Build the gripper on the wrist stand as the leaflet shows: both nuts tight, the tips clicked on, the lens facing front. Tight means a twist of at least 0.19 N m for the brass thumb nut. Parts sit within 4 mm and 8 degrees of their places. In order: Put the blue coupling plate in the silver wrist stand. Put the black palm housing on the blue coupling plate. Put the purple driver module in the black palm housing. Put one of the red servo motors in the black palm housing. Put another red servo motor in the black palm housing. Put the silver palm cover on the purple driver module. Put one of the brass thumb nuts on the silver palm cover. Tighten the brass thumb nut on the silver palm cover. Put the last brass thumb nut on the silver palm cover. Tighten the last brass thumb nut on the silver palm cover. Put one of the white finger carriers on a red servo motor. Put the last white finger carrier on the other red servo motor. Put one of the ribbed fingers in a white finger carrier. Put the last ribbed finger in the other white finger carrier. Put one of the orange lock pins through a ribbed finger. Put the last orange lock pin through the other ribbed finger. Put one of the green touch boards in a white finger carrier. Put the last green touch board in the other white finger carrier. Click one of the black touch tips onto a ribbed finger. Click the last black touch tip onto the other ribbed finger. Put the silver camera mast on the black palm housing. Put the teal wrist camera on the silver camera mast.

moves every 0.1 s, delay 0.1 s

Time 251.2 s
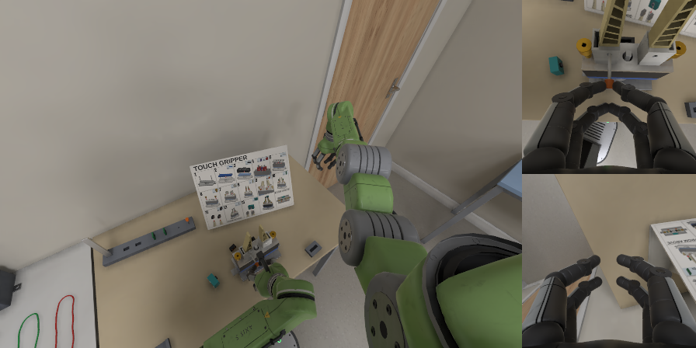C548 R572655404500600500402500479022t518481646i518519647m482519646r482481646e560580328 L502674299470583547584500554006t518511646i518489646m482495645r482505645e454634231

hold
L499499499
hold
hold
hold
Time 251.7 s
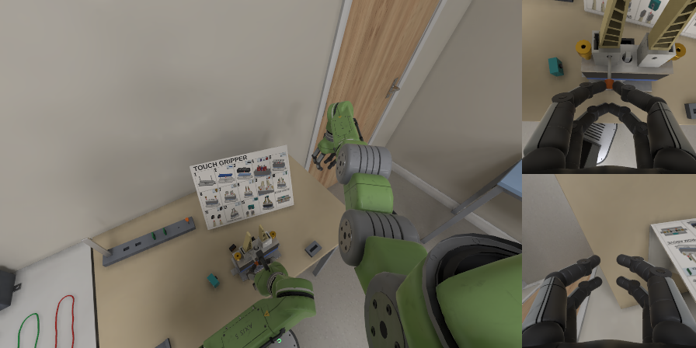C548 R572655404500600500402500479022t518481646i518519647m482519646r482481646e560580328 L501674300470583547584500554006t518511646i518489646m482495645r482505645e454634231

L496499503
L493499508
L492500510
L492500509
L492499509
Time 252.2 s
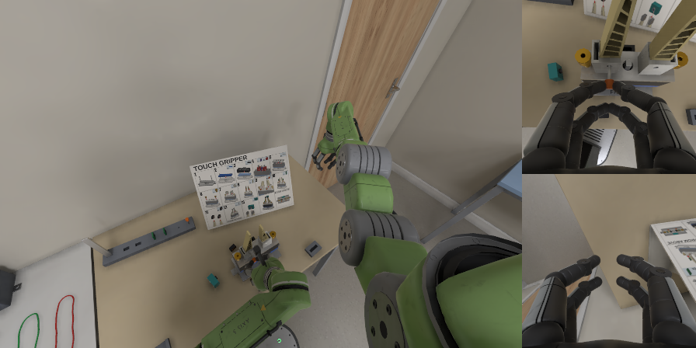C548 R572655404500600500402500479022t518481646i518519647m482519646r482481646e560580328 L499674303470583547584500554006t518511646i518489646m482495645r482505645e454634232

L493499508501501500500
L494500506
hold
hold
hold
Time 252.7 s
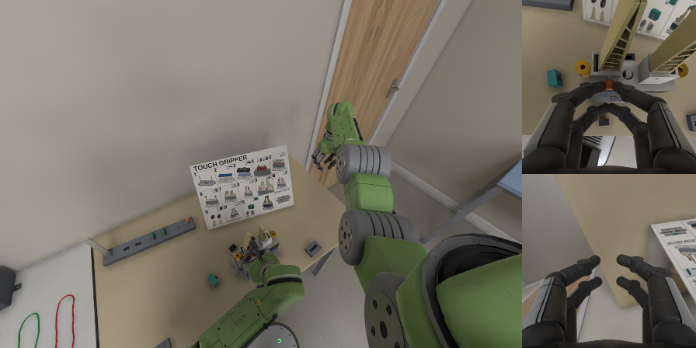C548 R572655404500600500402500479022t518481646i518519647m482519646r482481646e560580328 L497673307470583548584499553006t518511646i518489645m482495645r482505645e454635232

hold
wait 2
Lt500483492i500527486m500524486r500476486
Lt500493497i500512495m500511495r500489495
Lt500501500i500500501m500500501r500500501
Lt500501500i500499500m500499500r500501500
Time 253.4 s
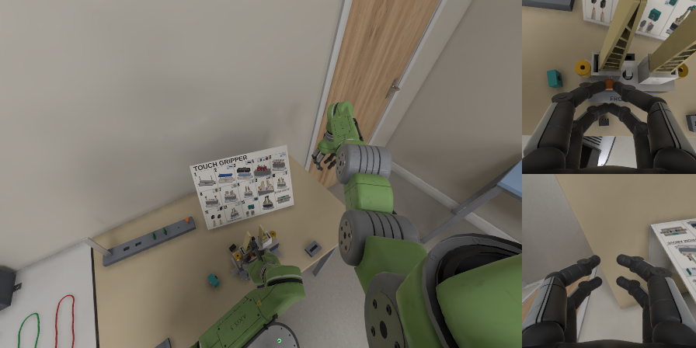C548 R572655404500600500402500479022t518481646i518519647m482519646r482481646e560580328 L497673307470583548584499553007t518512646i518488646m482495645r482505645e454635232

Lt500501500i500499500m500499499r500501499
Lt500502500i500499499m500499499r500501499
Lt500504500i500496500m500496500r500504500
Lt500508500i500492500m500489501r500511501
Lt500505501m500489501r500511501
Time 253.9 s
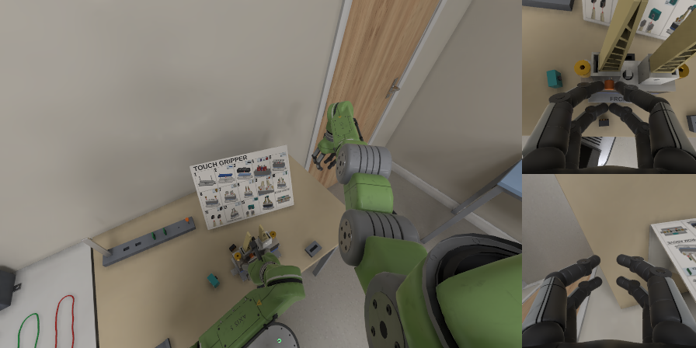C548 R572655404500600500402500479022t518481646i518519647m482519646r482481646e560580328 L497674306470583548585500553014t518515646i518485646m482492646r482508646e454635232

Lt500502500i500498500
Lm500496500r500504500
hold
hold
L501501490500498499500
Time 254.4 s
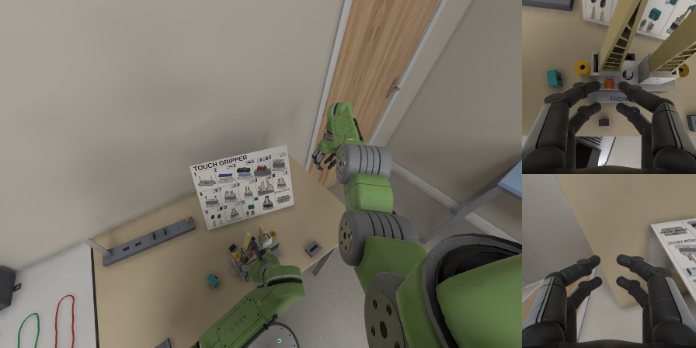C548 R572655404500600500402500479022t518481646i518519647m482519646r482481646e560580328 L497674306470583548585500553024t518520646i518480646m482481646r482519646e454635232

L500503480502495497500t500502500i500498500m500498500r500502500
L485508473506487492500
L467514472509478486500m500498500r500502500
L456516478510472482500
L453515486511470481500
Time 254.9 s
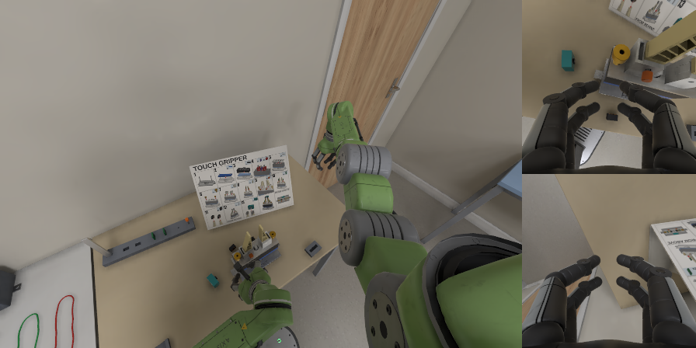C548 R572655404500600500402500479022t518481646i518519647m482519646r482481646e560580328 L488678295471583549568482571027t518522646i518479646m482478646r482522646e443634225

L456511500512469481500
L459507513512468480500
L463503525512467479500
L465500533512467480500
L467497540512468480500
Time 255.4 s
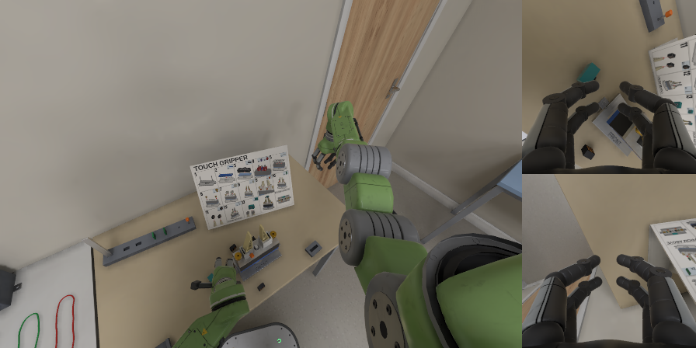C548 R572655404500600500402500479022t518481646i518519647m482519646r482481646e560580328 L466683302474583549503450586027t518522646i518478646m482478646r482522646e435633210

L469496543512469480500
L469496544512471480500
L468495545512472479500
L467494544511473478500
L467493543511475477500
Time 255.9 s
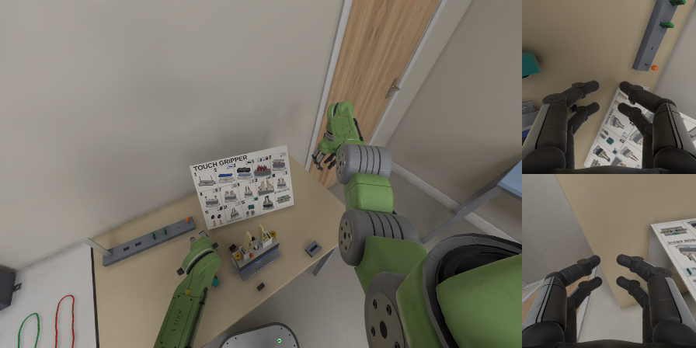C548 R572655404500600500402500479022t518481646i518519647m482519646r482481646e560580328 L449681325478582552439446558027t518522646i518478646m482478646r482522646e448636215

L466492542512478476500
L465492542512480476500
L464492540511483475500
L465492537511486474500
L469493532510489477500
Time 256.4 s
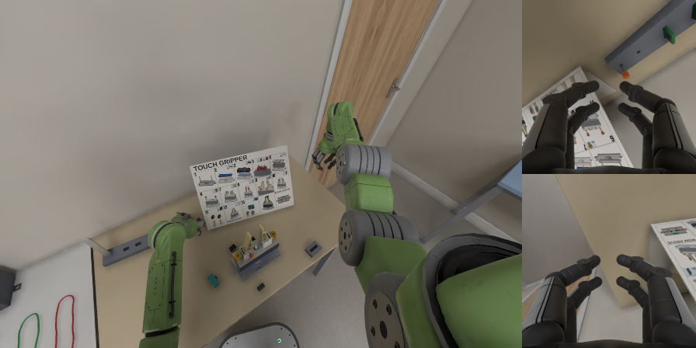C548 R572655404500600500402500479022t518481646i518519647m482519646r482481646e560580328 L431678348494578562405477519027t518522646i518478646m482478646r482522646e451638232

L474495527508492481500
L481500519506494486500
L488504511504496491500
L495503504
L499501500
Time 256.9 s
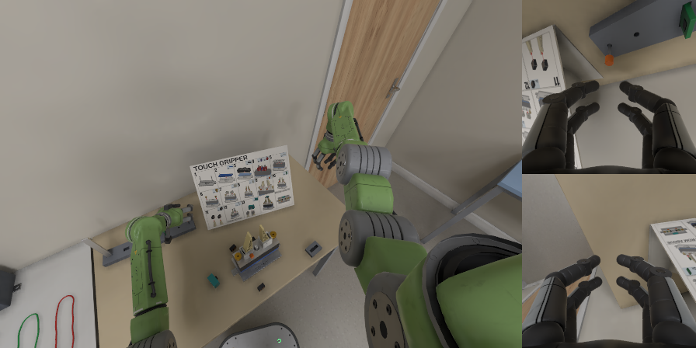C548 R572655404500600500402500479022t518481646i518519647m482519646r482481646e560580327 L421678359506570571400503505027t518522646i518478646m482478646r482522646e446638243

hold
hold
L501508499t500498500i500501500m500502500r500498500
L502517499499500500500i500503500m500504499r500496499
L501520499t500491497i500514496m500515495r500485495
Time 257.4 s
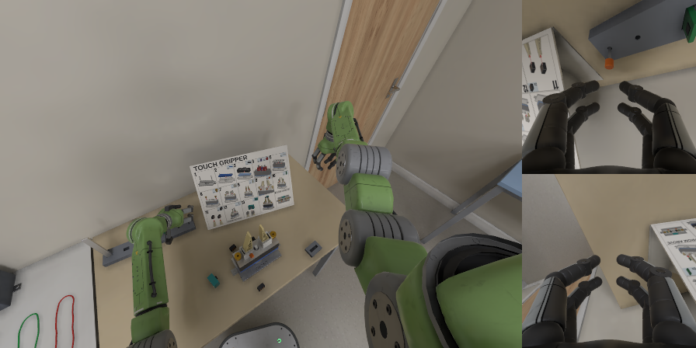C548 R572655404500600500402500479022t518481646i518519647m482519646r482481646e560580328 L421681359506571570400503506026t518521646i518479646m482479646r482521646e446638243

L500519499t500497500i500503500m500504500r500496500
L500513498t500498501i500502501m500501501r500499501
L500506498t500499502i500500503m500500503r500500503
L500501499t500497501i500502501m500502501r500498501
L500500499t500495500i500505500m500504500r500496500
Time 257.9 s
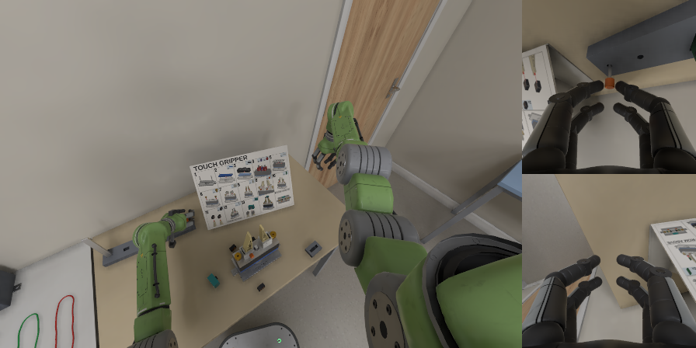C548 R572655404500600500402500479022t518481646i518519647m482519646r482481646e560580328 L422688359506571570400503506014t518515647i518485647m482486647r482514647e446639243

Lt500495500i500506500m500505500r500495500
Lt500499500i500501500m500505500r500495500
Lm500505500r500495500
Lt500500499m500505500r500495500
Lt500493497i500510496m500507497r500493497
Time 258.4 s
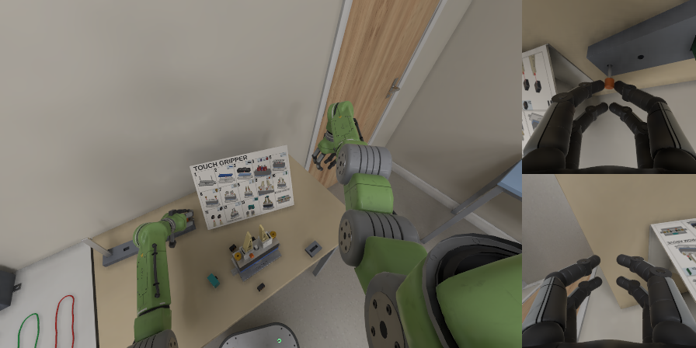C548 R572655404500600500402500479022t518481646i518519647m482519646r482481646e560580328 L422688359506571570400503506012t518514647i518486647m482492647r482508647e446639243

Lt500484493i500522490m500517490r500483490
Lt500477488i500532482m500527482r500473482
Lt500477488i500533481m500528482r500472482
hold
L500498499t500484493i500525488m500520489r500480489
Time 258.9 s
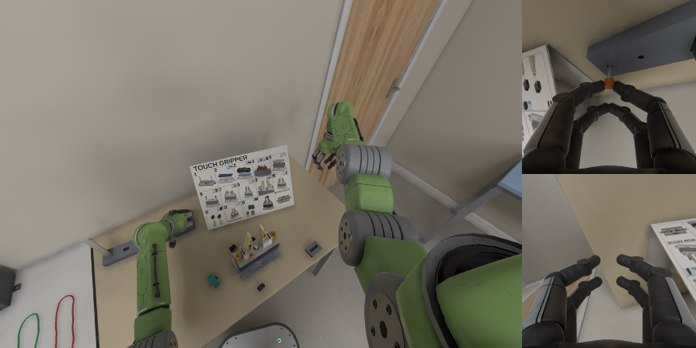C548 R572655404500600500402500479022t518481646i518519647m482519646r482481646e560580328 L422688359506571570400503506007t518511646i518488646m482495645r482505645e446639243

L500490499t500490496i500516493m500511494r500489494
L499481499
L499477499
L500480498
L500488499
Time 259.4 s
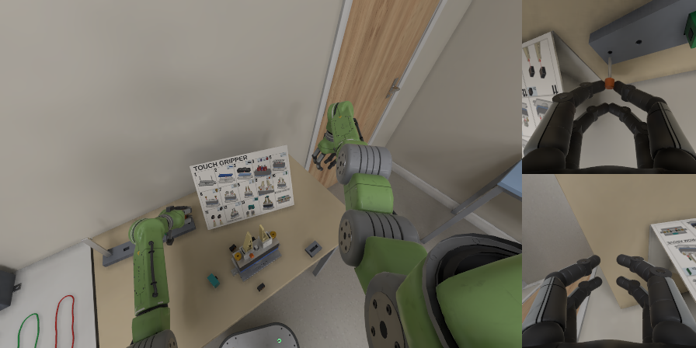C548 R572655404500600500402500479022t518481646i518519647m482519646r482481646e560580328 L422680359506571570400503505008t518512647i518488647m482494645r482506645e446638243

hold
hold
L499499499
L500498498499500500500
L505492496495500501500
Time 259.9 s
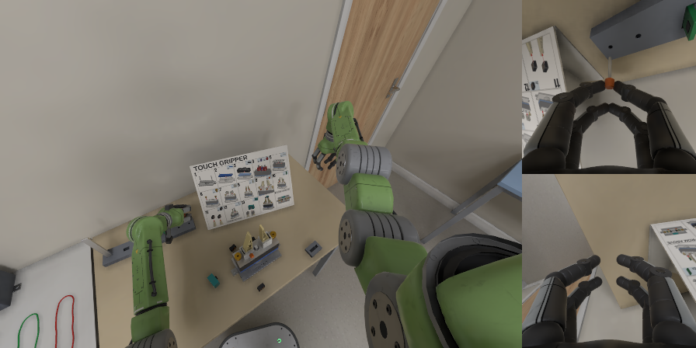C548 R572655404500600500402500479022t518481646i518519647m482519646r482481646e560580328 L422678359506571570400503505008t518512647i518488647m482494645r482506645e446638243

L510487493490501501500
L514487491485500501500t500487495i500518493m500513494r500487494
L516490490481500501500t500485494i500521491m500516492r500484492
L517491489479500502500t500483492i500524488m500519490r500481490
L518493489479500502500t500481491i500527486m500522488r500478488
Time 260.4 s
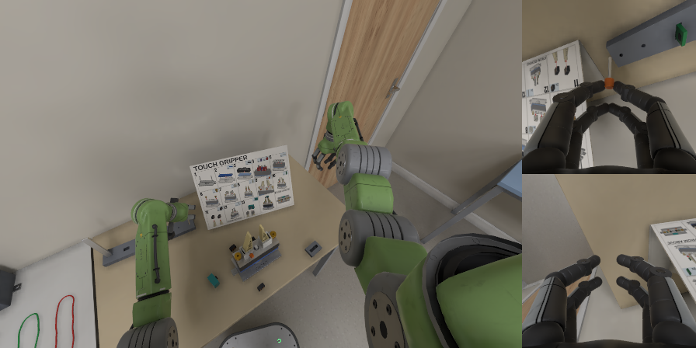C548 R572655404500600500402500479022t518481646i518519647m482519646r482481646e560580328 L428673355504586551400502505008t518512647i518488647m482495645r482505645e446634248

L518494488479500501500t500479489i500530483m500525485r500475485
L518494488478501501500t500477488i500533481m500527483r500473483
L518494488478501501500
L517496489479500502500
L513501491484500501500
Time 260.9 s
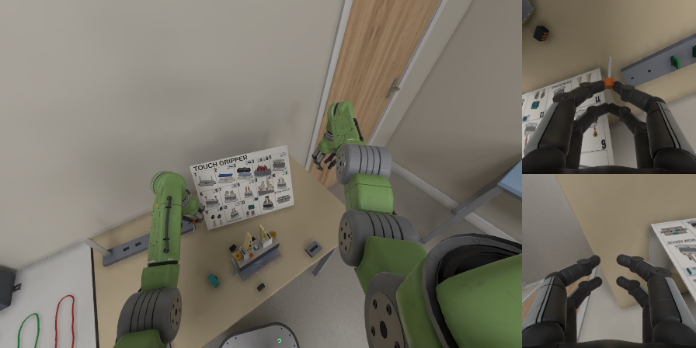C548 R572655404500600500402500479022t518481646i518519647m482519646r482481646e560580327 L438671348501599514400501505007t518511647i518488647m482495645r482505645e447624262

L509505494489500500500
L504504496494500500500t500480490i500529484m500524486r500476486
Lt500487494i500520491m500515493r500485493
Lt500490496i500516493m500511495r500489495
hold
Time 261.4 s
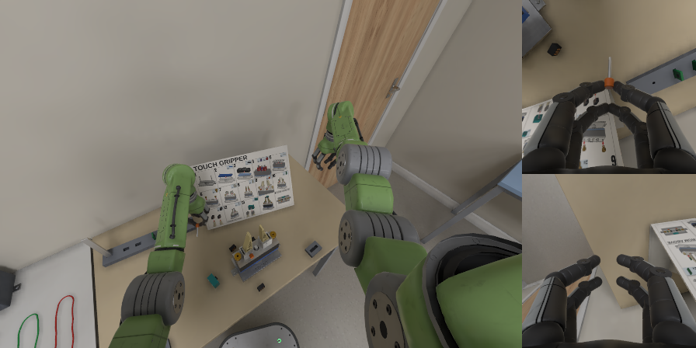C548 R572655404500600500402500479022t518481646i518519647m482519646r482481646e560580327 L441673346500600500400500505007t518511647i518488647m482495645r482505645e448619268

L500500498
Lt500489495
B496499500
B485495500
B472491500
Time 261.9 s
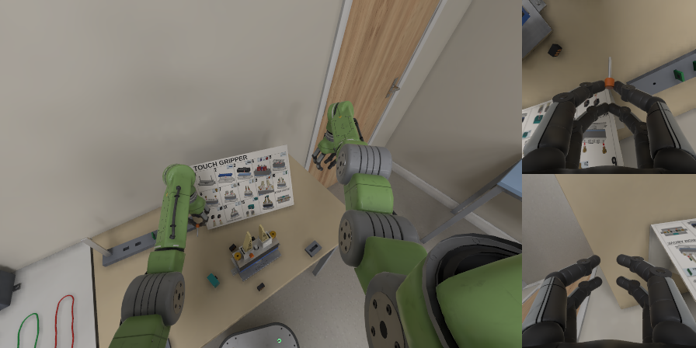C548 R572655403500600500402500479022t518481646i518519647m482519646r482481646e560580327 L442673345500600500400500505008t518512647i518488647m482494645r482506645e448619268

L502496494 B467490500
B472492500
hold
hold
hold
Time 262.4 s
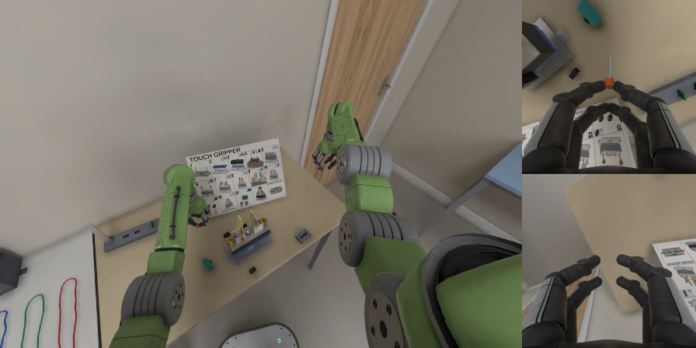C547 R571653406500600502402500479022t518481646i518519647m482519646r482481646e557581333 L440671348499600502400499505008t518512647i518488647m482494645r482505645e445619274

hold
hold
hold
hold
hold
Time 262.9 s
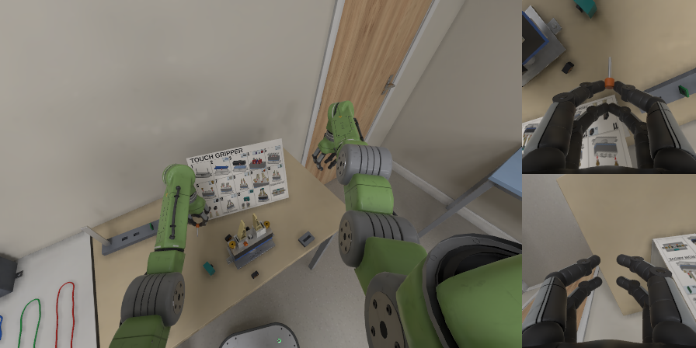C548 R573655403500600500402500479022t518481646i518519647m482519646r482481646e561580326 L442673345500600500400500505008t518512647i518488647m482494645r482506645e449619267

hold
hold
R497501502 L505496496502508501500
L515489486505518503500
L523486477507526506500t501487494i499518492m500513493r500487493
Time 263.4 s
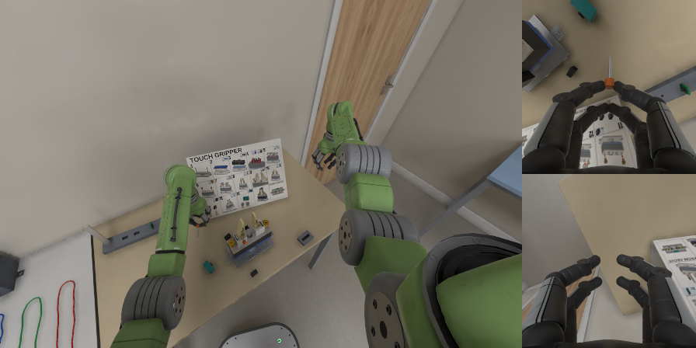C548 R572655404500600500402500479022t518481646i518519647m482519646r482481646e561580327 L444671344499600503401499513008t518512647i518488647m482494645r482506645e449619266

L529488472508531508500t501485493i499521491m500516492r500484492
L531491472508533509500t500483491i499524488m500519489r500481489
L530493474507533510500t500481490i499527486m500522487r500478487
R498500499 L529495476505533512500t500479489i499530484m500525485r500475485
L529496476505533513500t500478488i499533481m500527483r500473483
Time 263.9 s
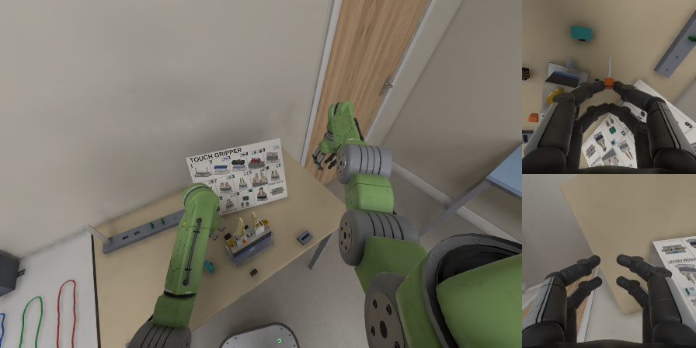C548 R572654404500600500402500479022t518481646i518519647m482519646r482481646e560580329 L459666332489597521427478564007t518511646i518488647m482495645r482505645e453627248

L529496476504533514500i499533481
L530495475504532515500
L530496475503531516500
L531498477502530517500
L532500481501530519500
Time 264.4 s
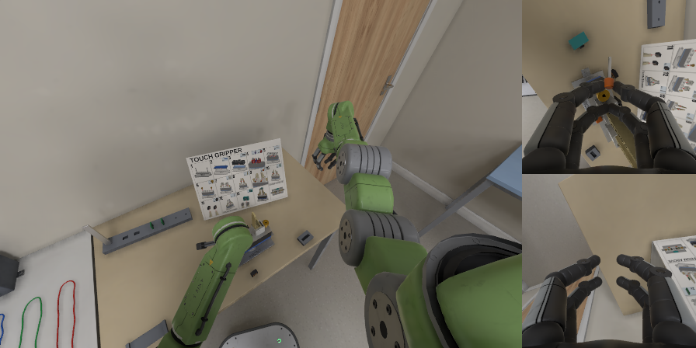C548 R572655404500600500402500479022t518481646i518519647m482519646r482481646e560580328 L475663319479590538485459590007t518511646i518488647m482495645r482505645e453632232

L532503484501530520500
L534505487500529521500
L535509490498528523500
L538514496497527524500
L539518501496526525500
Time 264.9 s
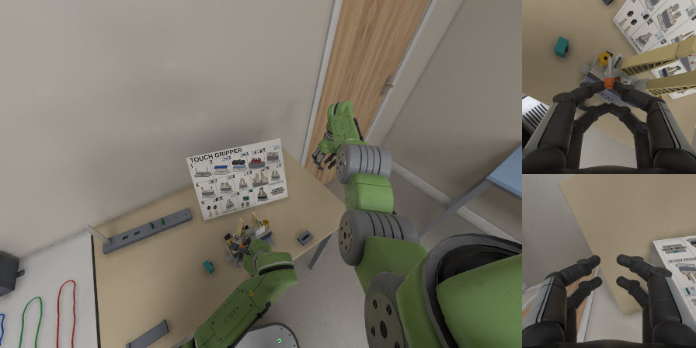C548 R572655404500600500402500479022t518481646i518519647m482519646r482481646e560580328 L494666313469579552550467580007t518511646i518488647m482495645r482505645e454634232

L537519505496524523500
L532518507496520520500
L520514509497514515500
L509508510498509509500
L502503506499504504500
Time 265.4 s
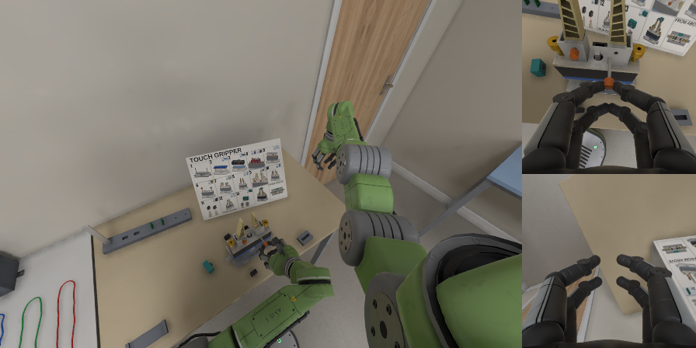C548 R572655404500600500402500479022t518481646i518519647m482519646r482481646e559580328 L510675317460569560582498557007t518511646i518488647m482495645r482505645e467635239

L499501501t500481490i500529484m500524486r500476486
Lt500487494i500521490m500515492r500485492
L499499499500500499500t500490496i500516493m500511495r500489495
hold
L499498501
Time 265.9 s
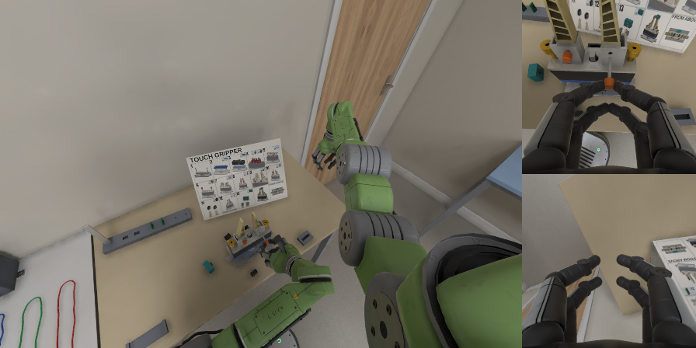C548 R572655404500600500402500479022t518481646i518519647m482519646r482481646e560580328 L510675319460569560583500555008t518512647i518488647m482495645r482505645e469635241

L497498502
L497498502
L497499502
L497499502
L498499501
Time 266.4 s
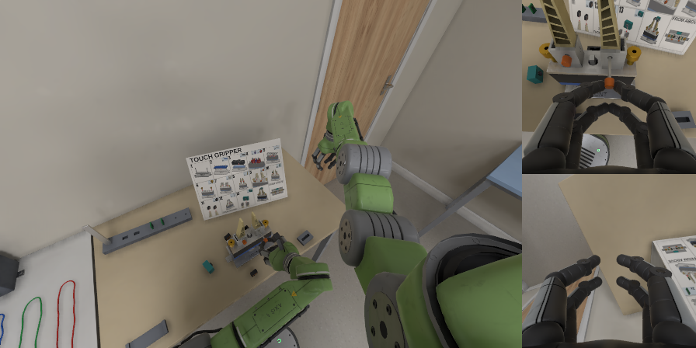C548 R572655404500600500402500479022t518481646i518519647m482519646r482481646e560580328 L509675320460569560583500555008t518512647i518488647m482494645r482506645e469635241

L499499500
hold
L499500499
hold
L498499500
L496499504
L493499507
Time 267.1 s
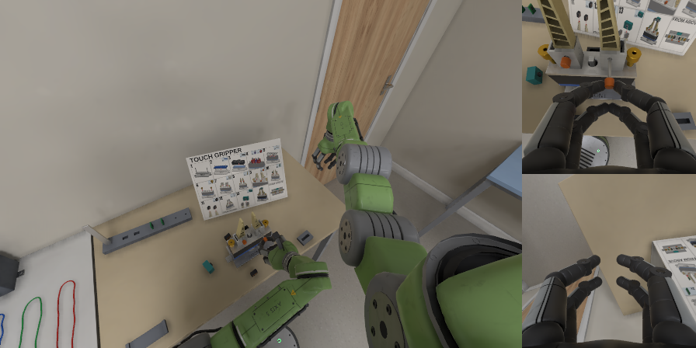C548 R572655404500600500402500479022t518481646i518519647m482519646r482481646e560580328 L509675321460569560583500555008t518512647i518488647m482494645r482506645e469635241

L492499509
L492500510
L492499510500501500500
L493499508
L495499504
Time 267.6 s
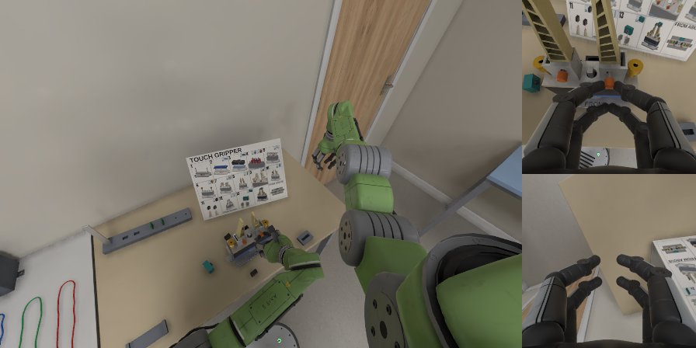C548 R572655404500600500402500479022t518481646i518519647m482519646r482481646e560580328 L505675326460570560584500555008t518512647i518488647m482494645r482506645e468635242

hold
hold
hold
L499500499
Lt500491496i500512495m500509496r500491496
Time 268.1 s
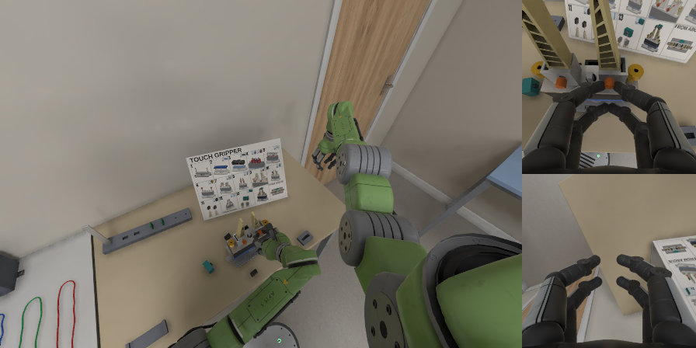C548 R572655404500600500402500479022t518481646i518519647m482519646r482481646e560580328 L504675328461569560584500554008t518512647i518488647m482494645r482506645e468635242

Lt500497499i500504499m500503499r500497499
Lt500501500i500499500m500499500r500501500
Lt500501500i500499500m500499500r500501500
Lt500502500i500499500m500498500r500502500
Lt500502500i500498500m500498500r500502500
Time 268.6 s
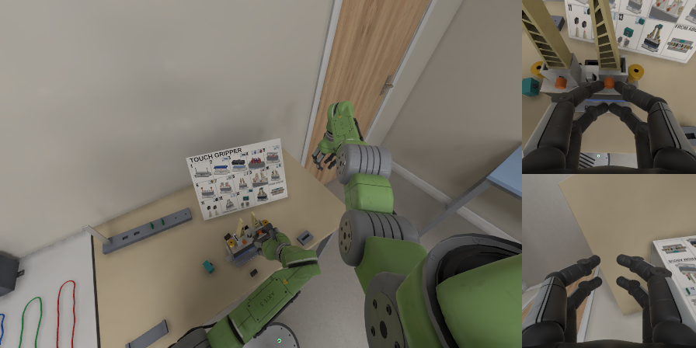C548 R572655404500600500402500479022t518481646i518519647m482519646r482481646e560580328 L504675328461569560584500554012t518514647i518486647m482493646r482507646e468635242

Lt500505500i500495500m500493500r500507500
Lt500506499i500494499m500490500r500510500
Lt500504500m500491501r500509501
Li500498500m500494501r500506501
hold
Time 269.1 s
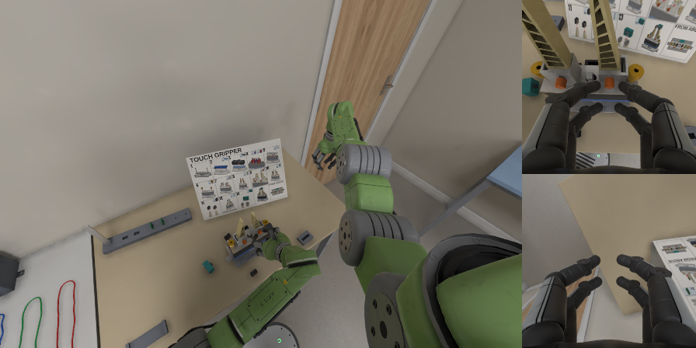C548 R572655404500600500402500479022t518481646i518519647m482519646r482481646e560580328 L504675328461569560584500554024t518520647i518480647m482483646r482517646e468635242

Lm500498500r500502500
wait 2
L504499491
L507499483t500496499i500504499m500503500r500497500
L500499481t500494499i500506499m500505500r500495500
L489499481t500494500i500506500
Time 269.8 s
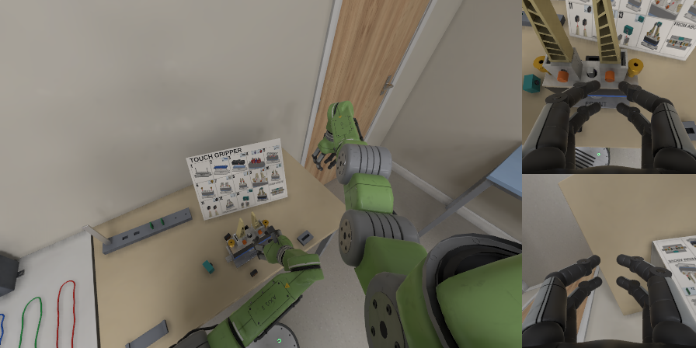C548 R572655404500600500402500479022t518481646i518519647m482519646r482481646e560580328 L506675324461569560584500554023t518519647i518480647m482481646r482519646e468635241

L480499481t500495500i500505500m500505500r500495500e481506487
L474498482t500495500i500505500m500505500r500495500e478505485
L475498486t500495500i500505500m500505500r500495500e480503487
L478499490t500495500i500505500m500505500r500495500e484501490
L485500497t500495500i500505500m500505500r500495500e492501495
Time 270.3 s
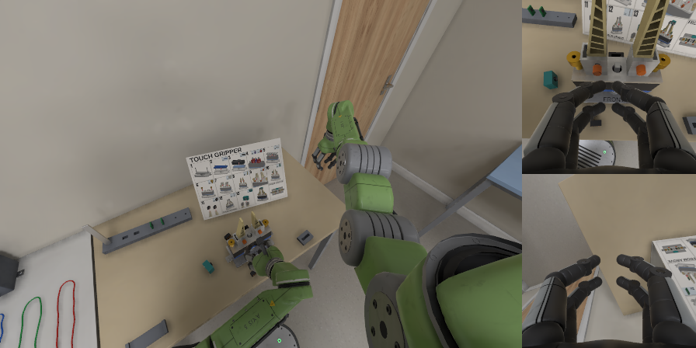C548 R572654404500600500402500479022t518481646i518519647m482519646r482481646e560580328 L496674316461570561584500554005t518510647i518489647m482488647r482512647e457637234

L491499504t500495500i500505500m500505500r500495500e498500500
L495499505t500499500i500502500m500503500r500497500e501500502
L497500503t500494497i500510496m500509496r500491496e501500502
L498500501t500495498i500507497m500506497r500494497e501500501
Lt500488494i500517491m500516492r500484492e501500501
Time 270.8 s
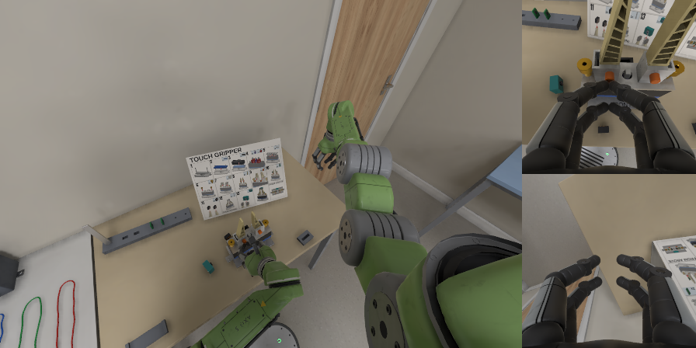C548 R572654404500600500402500479022t518481646i518519647m482519646r482481646e560580328 L491674317461569560584500554000t518506647i518493647m482494647r482506647e455637232

L499499499t500481489i500528483m500526484r500474484
Lt500478486i500532479m500531480r500469480
Lt500479487m500530481r500470481
Lt500479488i500531480
hold
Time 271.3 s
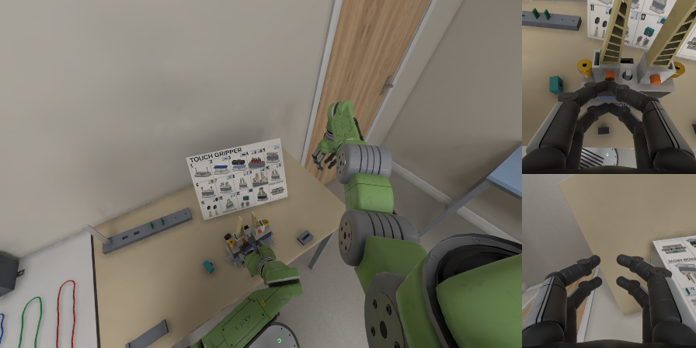C548 R572654404500600500402500479022t518481646i518519647m482519646r482481646e560580328 L491674317461569560584500554000t518504645i518494646m482495646r482505646e455637232

L500499498
L504499491500499499500
L508499482500498498500t500484491i500526485m500524486r500476486
L500494482499493492500t500483491
L487488488498486483500t500481490i500529483m500527484r500473484
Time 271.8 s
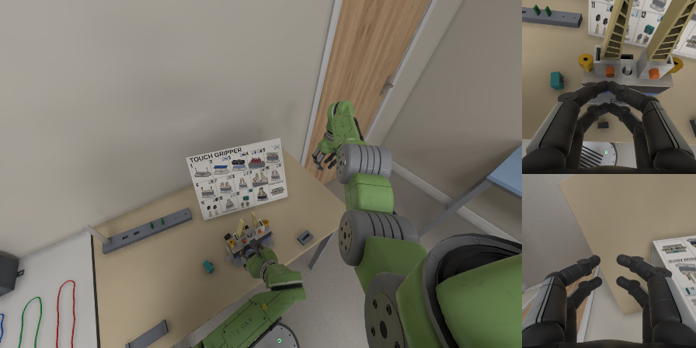C548 R572654404500600500402500479022t518481646i518519647m482519646r482481646e560580328 L493674313461570560583499556000t518504646i518494646m482495646r482505646e455637232

L476485497497481479500t500479488i500531480m500530481r500470481
L470485504496478478500
L467485509496477479500
L466485511496477481500t500481489i500529482m500527483r500473483
L466485512495477482500t500488493i500520489m500518490r500482490
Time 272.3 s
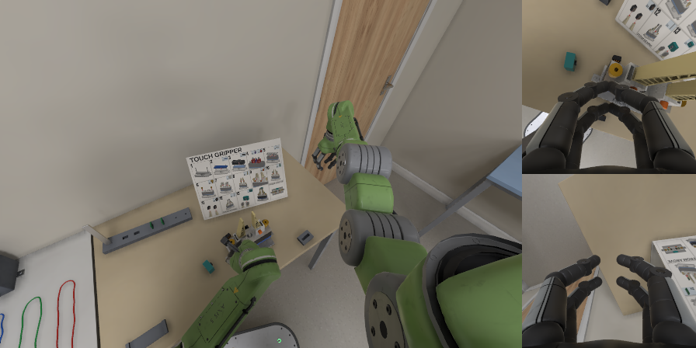C548 R572654404500600500402500479022t518481646i518519647m482519646r482481646e560580328 L482667313472586543555477581000t518504646i518494646m482495646r482505646e451633229

L465485512494476483500t500495497i500510495m500508496r500492496
L465485513493475485500t500500499i500503499m500501499r500499499
L465486513492474486500t500500499
L464488513491474487500i500503498
L464491513491474488500
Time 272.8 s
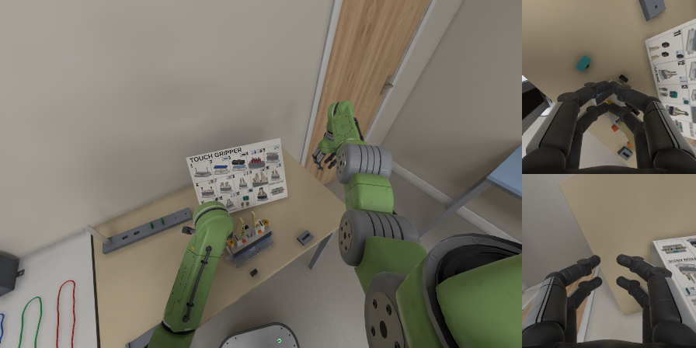C548 R572654404500600500402500479022t518481646i518519647m482519646r482481646e560580328 L463660320486597522505479598000t518506646i518494647m482493646r482507646e453627236

L465496513491474489500
L467502512490475490500
L476515508492482494500
L487528503496490497500t500498499i500503499
L495532499
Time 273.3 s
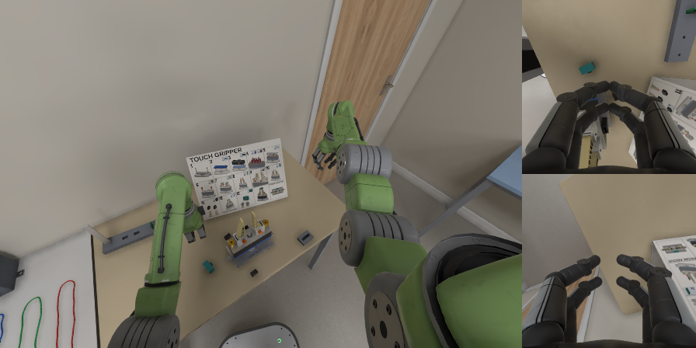C548 R572654404500600500402500479022t518481646i518519647m482519646r482481646e560580327 L447661326500600501459499591000t518507646i518493646m482493646r482507646e450618250

L499527498
L500516498501500501500
hold
L500500499
hold
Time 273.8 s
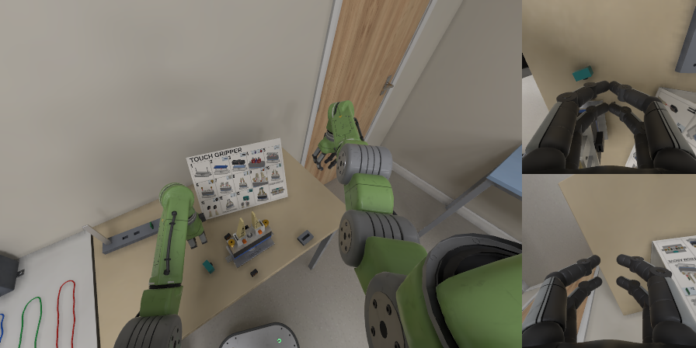C548 R572654404500600500402500479022t518481646i518519647m482519646r482481646e560580328 L446672326501600500456501590000t518506646i518493646m482493646r482507646e450623250

R499499498
B505502500
B516506500
B526510499
B531511499
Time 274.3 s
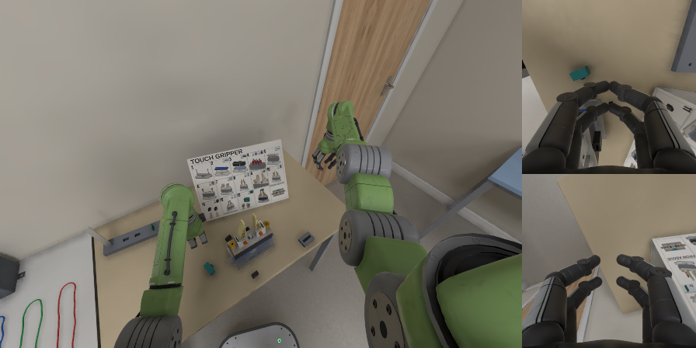C548 R572654405500600501402500479022t518481646i518519647m482519646r482481646e559580329 L445672327500600501456499590000t518506646i518493646m482493646r482507646e449623251

L496503504m500503499 B528510500
Lr500497499 B518506500
hold
hold
Lt500497499
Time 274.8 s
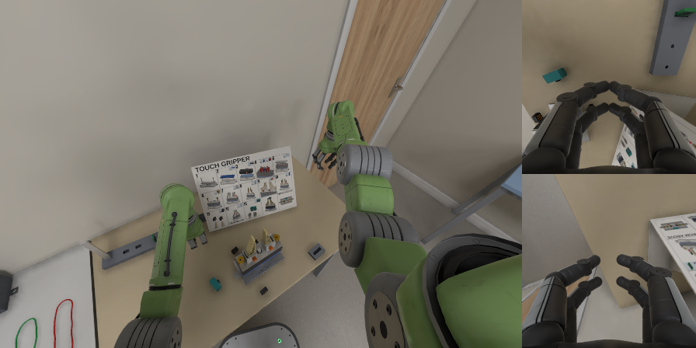C548 R573655402501600500402501479022t518481646i518519647m482519646r482481646e562580323 L447673324501600499456501590000t518506646i518493646m482493646r482507646e452623245

hold
hold
Lt500498499
Lm500504499
Lr500496499
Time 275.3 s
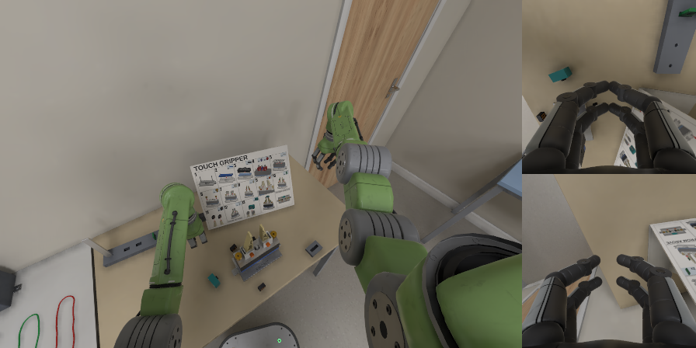C548 R572655404500600500402500479022t518481646i518519647m482519646r482481646e560580328 L445673326500600500456500590000t518506646i518493646m482493646r482507646e450623250

hold
Lr500496498
R500498495 L496497498
L484496502
L470498506t500499500i500502499m500502499r500498499
